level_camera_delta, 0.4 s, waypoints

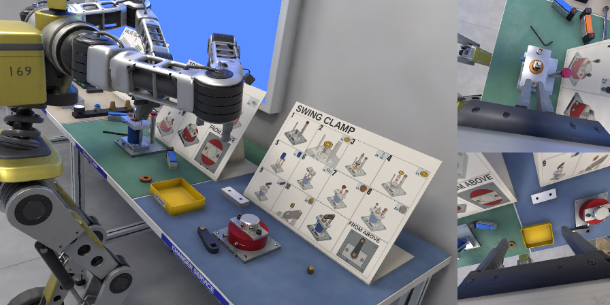R 4 370 1001, 0 100 0, 59 0 -81, 108. L -217 437 1225, -28 89 36, 79 0 61, 12. Base. Camera 567, 5 40 92, 99 -12 0

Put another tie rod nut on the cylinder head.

R500500500 L500509500500500500488 B500500500
